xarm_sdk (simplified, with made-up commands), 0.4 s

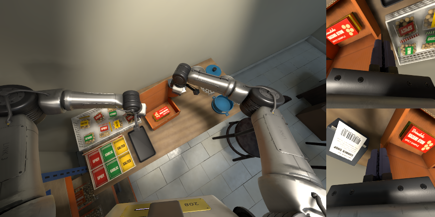R 556 -121 183, 0 0 -100, -90 43 0, 2. L 431 114 183, 0 1 -100, 13 99 1, 2. Base. Head -5 69. Camera 216 -5 796, 36 -3 -93, -8 -100 0
right.set_servo_cartesian([555.9, -120.9, 183.2, -179.9, 0.1, -115.8])
right.set_gripper_position(18)
left.set_servo_cartesian([431.1, 113.9, 182.7, 179.7, 0.0, 172.3])
left.set_gripper_position(18)
base.move(0.0, 0.0, 0.0)
head.move(-4.6, 68.6)

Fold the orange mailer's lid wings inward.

right.set_servo_cartesian([539.1, -110.9, 182.3, -179.7, 0.8, -133.4])
right.set_gripper_position(2)
left.set_servo_cartesian([430.4, 94.2, 181.7, 179.6, 1.0, 190.2])
left.set_gripper_position(2)
base.move(-0.2, -0.1, 0.0)
